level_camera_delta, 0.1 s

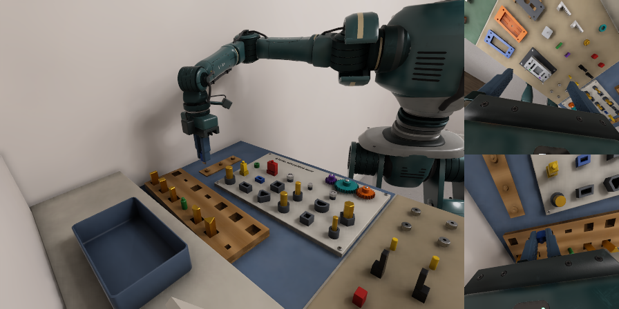R -105 318 650, 0 100 -1, 64 0 -77, 17. L 475 149 194, 0 100 0, -95 0 30, 110. Base. Camera 420, -4 44 90, 100 8 0

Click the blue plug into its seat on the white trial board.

R563500493501498499492 B500500500
